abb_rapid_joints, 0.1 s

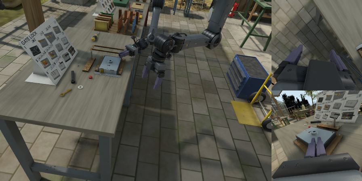R joints -18 21 -46 70 47 23 -145, 347 -217 61, 98 9 -19, 9 -100 0, 8. L joints -5 0 1 106 2 -92 -3, 441 253 179, 18 0 -98, 0 -100 0, 94. Torso joints 700. Base. Camera 970 837 761, -46 -61 -64, -84 54 10
T_ROB_R: MoveAbsJ [-17.8,21.3,-45.6,69.9,47.3,22.6,-145.5], vmax, fine, tool0;
T_ROB_R: g_MoveTo 8.0;
T_ROB_L: MoveAbsJ [-4.5,-0.4,1.0,106.2,1.5,-91.5,-2.6], vmax, fine, tool0;
T_ROB_L: g_MoveTo 94.0;
Set_torso [700.3];
Set_base [0.0,0.0,0.0];

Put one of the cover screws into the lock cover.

T_ROB_R: MoveAbsJ [-17.5,20.7,-45.4,68.6,47.3,23.3,-145.2], vmax, fine, tool0;
T_ROB_R: g_MoveTo 0.3;
Set_base [0.1,0.2,0.0];
